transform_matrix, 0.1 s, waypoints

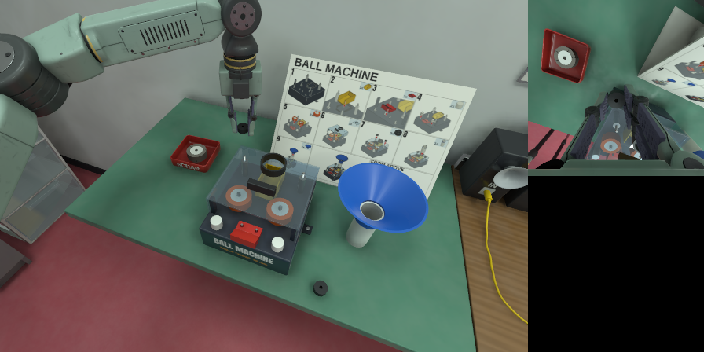R 651 -409 159, 1 0 -100, 0 -100 0, 25. Base. Camera 131 -409 556, 66 -7 -75, -8 -100 3
matrix: 1.000 -0.002 0.005 0.651 -0.002 -1.000 -0.003 -0.409 0.005 0.003 -1.000 0.159; gripper: 0.025
base: 0.000 0.000 0.000

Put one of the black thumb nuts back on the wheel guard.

matrix: 0.778 0.628 -0.004 0.605 0.628 -0.778 0.001 -0.410 -0.003 -0.003 -1.000 0.175; gripper: 0.000
base: 0.000 -0.001 0.000
